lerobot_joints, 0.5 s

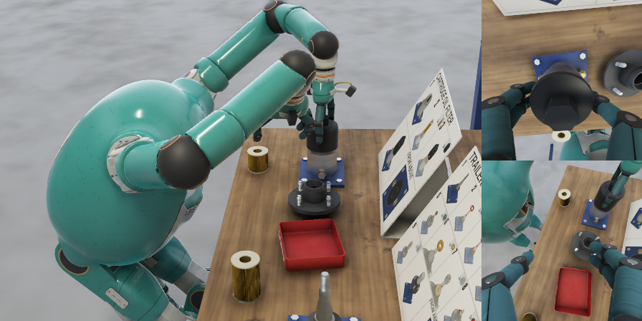R joints 145 79 -78 107 147 -85 37, 387 -91 250, -26 49 -83, 88 48 0, 85, tips 0 -52 145, 12 50 147, -12 50 147. L joints -22 140 75 108 -59 87 -32, 439 189 132, 0 0 -100, -3 -100 0, 76, tips 0 47 145, 12 -45 147, -12 -46 146. Torso joints 306. Base. Camera 684 -1380 870, -26 85 -46, 96 27 -5
{"right_j1.pos": 145.4, "right_j2.pos": 79.4, "right_j3.pos": -77.5, "right_j4.pos": 106.9, "right_j5.pos": 147.3, "right_j6.pos": -84.7, "right_j7.pos": 37.2, "right_grip.pos": 68, "right_thumb_x.pos": 0.0, "right_thumb_y.pos": -51.9, "right_thumb_z.pos": 145.3, "right_index_x.pos": 11.5, "right_index_y.pos": 50.3, "right_index_z.pos": 146.9, "right_middle_x.pos": -11.5, "right_middle_y.pos": 50.3, "right_middle_z.pos": 146.9, "left_j1.pos": -21.6, "left_j2.pos": 139.9, "left_j3.pos": 75.2, "left_j4.pos": 108.1, "left_j5.pos": -58.7, "left_j6.pos": 87.4, "left_j7.pos": -31.6, "left_grip.pos": 60, "left_thumb_x.pos": 0.0, "left_thumb_y.pos": 47.3, "left_thumb_z.pos": 145.3, "left_index_x.pos": 11.5, "left_index_y.pos": -44.8, "left_index_z.pos": 146.6, "left_middle_x.pos": -11.5, "left_middle_y.pos": -45.9, "left_middle_z.pos": 146.3, "t1.pos": 306.1, "forward.pos": 0.0, "left.pos": 0.0, "turn_left.pos": 0.0}

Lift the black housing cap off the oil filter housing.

{"right_j1.pos": 145.2, "right_j2.pos": 79.5, "right_j3.pos": -77.6, "right_j4.pos": 107.0, "right_j5.pos": 147.3, "right_j6.pos": -84.6, "right_j7.pos": 37.1, "right_grip.pos": 68, "right_thumb_x.pos": 0.0, "right_thumb_y.pos": -52.3, "right_thumb_z.pos": 145.5, "right_index_x.pos": 11.5, "right_index_y.pos": 50.5, "right_index_z.pos": 146.8, "right_middle_x.pos": -11.5, "right_middle_y.pos": 50.5, "right_middle_z.pos": 146.8, "left_j1.pos": -15.6, "left_j2.pos": 140.7, "left_j3.pos": 67.8, "left_j4.pos": 108.6, "left_j5.pos": -56.1, "left_j6.pos": 84.5, "left_j7.pos": 33.7, "left_grip.pos": 48, "left_thumb_x.pos": 0.0, "left_thumb_y.pos": 29.2, "left_thumb_z.pos": 144.3, "left_index_x.pos": 11.5, "left_index_y.pos": -28.9, "left_index_z.pos": 145.5, "left_middle_x.pos": -11.5, "left_middle_y.pos": -28.2, "left_middle_z.pos": 144.4, "t1.pos": 307.2, "forward.pos": 0.0, "left.pos": 0.0, "turn_left.pos": 0.0}
